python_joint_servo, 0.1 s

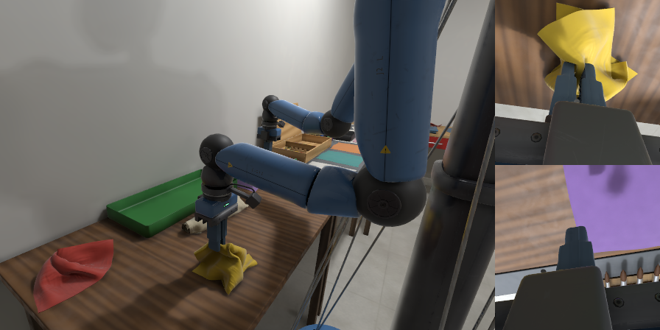R joints 19 17 85 0 -102 -109, 515 -365 132, 0 0 -100, 100 0 0, 0. L joints 0 -17 114 0 -98 -1, 327 219 84, -1 1 -100, 0 -100 -1, 9. Torso joints 777. Base. Camera -2 626 456, 50 -80 -32, -84 -54 4
right.servo_j([0.331, 0.297, 1.486, 0.001, -1.781, -1.902])
right.gripper.move(0.000)
left.servo_j([0.008, -0.298, 1.996, -0.007, -1.705, -0.011])
left.gripper.move(0.009)
torso.move(0.777)
base.move(0.000, 0.000, 0.000)

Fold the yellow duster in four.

left.servo_j([0.009, -0.298, 1.979, -0.007, -1.689, -0.011])
left.gripper.move(0.004)
